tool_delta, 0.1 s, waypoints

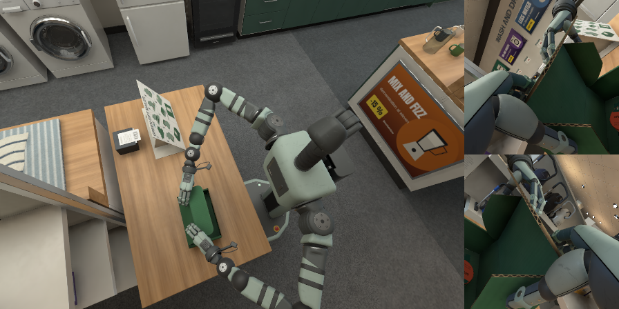R -111 1002 233, -8 86 -51, -13 -52 -85, 78, tips 14 -6 104, 17 85 105, 4 84 105, -11 85 102. L -57 999 78, -38 85 37, 62 53 -58, 79, tips 14 7 104, 17 -86 105, 3 -84 105, -11 -85 102. Base. Camera 1197, 8 91 41, 100 -9 0

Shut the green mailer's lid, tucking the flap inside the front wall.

R528477515493512481496t499504501i500499501m500500500r500500500 L525528512506512519484t499495502i501503501m500500500r500500500 B500500500
